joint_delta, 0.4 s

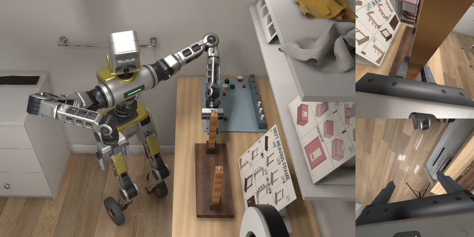R joints -24 129 35 113 -56 81 -140, 376 -275 288, 0 0 -100, 0 100 0, 110. L joints -14 107 -14 130 -51 -3 -44, 423 250 168, 67 -54 -50, -63 -78 0, 30. Torso joints 402. Base. Camera 1310 -662 1437, -58 45 -68, 61 79 0

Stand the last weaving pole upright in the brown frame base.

R500500500499500500500500 L495498503499499499499516 B500500500
